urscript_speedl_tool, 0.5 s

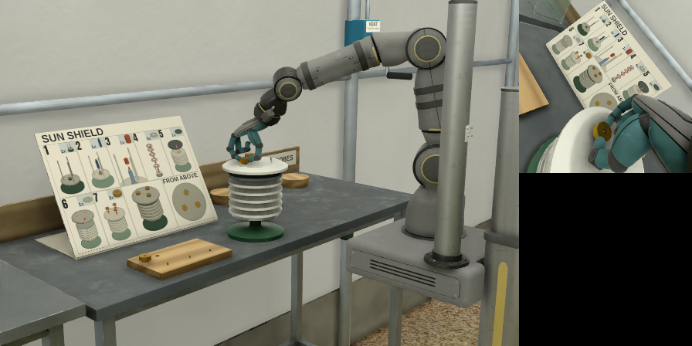R -34 328 1565, 1 100 -1, -88 1 48, 10, tips 14 23 90, 14 55 92, 5 36 56. Base. Camera 1355, 0 22 98, 100 0 0

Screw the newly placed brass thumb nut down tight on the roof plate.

speedl(in_tool([0.002, -0.004, -0.002, -0.01, 0.02, 2.00]), a=5)
rq_move(255)
set_thumb([0.000, -0.003, 0.001])
set_index([-0.001, 0.006, 0.003])
set_middle([0.000, 0.001, -0.003])
set_base([0.000, 0.000, 0.000])
